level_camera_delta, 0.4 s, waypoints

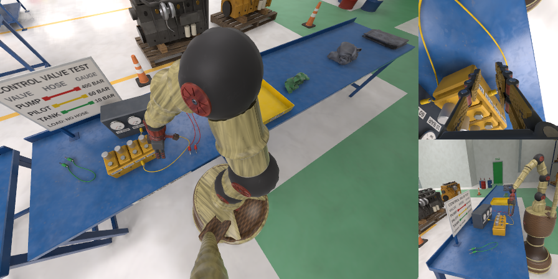R -263 702 320, -20 98 -4, 16 -1 -99, 30. Base. Camera 823, 0 87 50, 100 0 0

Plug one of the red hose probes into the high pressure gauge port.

R541501524500447502500 B500500500
